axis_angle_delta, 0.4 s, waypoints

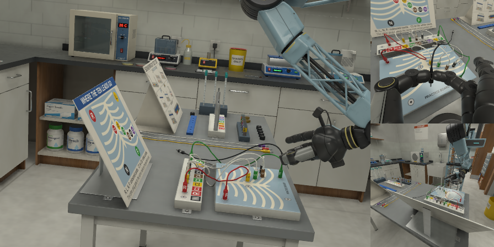R 429 -49 924, 68 -55 -49, -62 -79 3, 2, tips 0 -15 157, 30 98 175, 0 10 161, -30 98 175. Camera 908 1138 1298, -15 -96 -24, -99 13 9

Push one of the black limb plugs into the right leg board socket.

position: 1.0 5.0 -1.9; rotation: -0.43 -0.71 -0.56 6.1; gripper: 0.0; thumb: 0.0 1.6 -1.1; index: 0.0 -0.3 0.1; middle: 0.0 -2.7 -2.0; ring: 0.0 -0.3 0.1
